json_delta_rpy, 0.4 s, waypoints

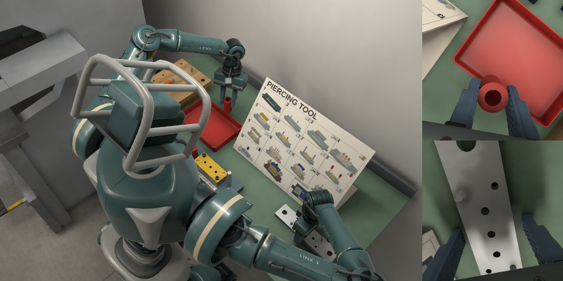R 324 -330 15, 0 0 -100, -99 13 0, 70. L 518 154 123, -24 -8 -97, -30 95 0, 31. Base. Camera -225 -448 1160, 44 41 -80, 66 -75 -2

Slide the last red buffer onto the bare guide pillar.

{"right": {"position": {"x": -0.1, "y": -0.1, "z": 0.0}}, "left": {"position": {"x": -65.5, "y": 40.6, "z": 31.7}, "rotation": {"roll": 0.3, "pitch": -0.2, "yaw": -25.2}, "grip": 0.00}, "base": {"forward": 0.0, "left": 0.2, "turn_left": 0.0}}
